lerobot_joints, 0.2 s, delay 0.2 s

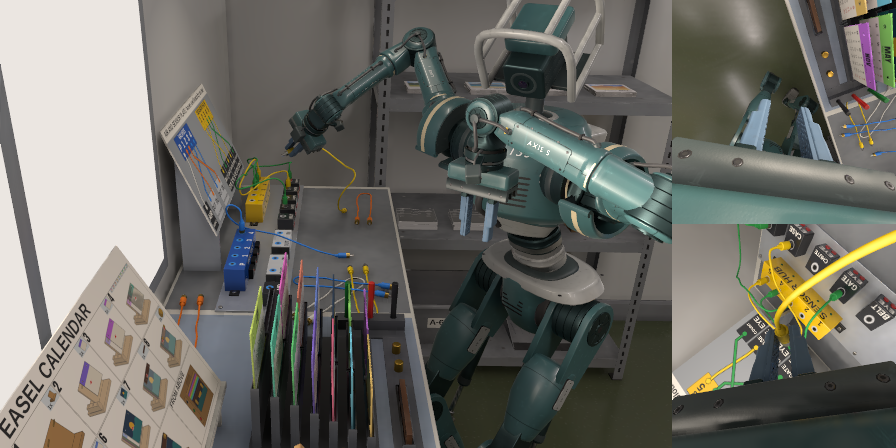R joints 36 131 -62 122 57 -58 12, 235 -664 223, 14 -70 -70, -13 69 -71, 14. L joints 114 47 -81 121 118 -104 -82, 331 165 322, 0 1 -100, 34 -94 -1, 32. Torso joints 380. Base. Camera 1121 914 807, -50 -76 -41, -84 54 2
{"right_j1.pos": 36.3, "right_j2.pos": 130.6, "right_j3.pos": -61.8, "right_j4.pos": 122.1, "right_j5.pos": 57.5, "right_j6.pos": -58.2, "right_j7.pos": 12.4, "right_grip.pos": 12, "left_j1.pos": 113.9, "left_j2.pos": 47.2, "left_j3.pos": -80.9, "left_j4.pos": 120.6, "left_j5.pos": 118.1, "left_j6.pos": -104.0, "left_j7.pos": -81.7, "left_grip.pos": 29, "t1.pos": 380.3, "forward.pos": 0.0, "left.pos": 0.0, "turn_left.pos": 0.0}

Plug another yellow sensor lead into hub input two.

{"right_j1.pos": 24.5, "right_j2.pos": 125.2, "right_j3.pos": -58.1, "right_j4.pos": 114.2, "right_j5.pos": 50.4, "right_j6.pos": -52.2, "right_j7.pos": -13.4, "right_grip.pos": 6, "left_j1.pos": 113.9, "left_j2.pos": 47.2, "left_j3.pos": -80.9, "left_j4.pos": 120.6, "left_j5.pos": 118.1, "left_j6.pos": -104.0, "left_j7.pos": -81.7, "left_grip.pos": 29, "t1.pos": 380.2, "forward.pos": 0.0, "left.pos": 0.0, "turn_left.pos": 0.0}
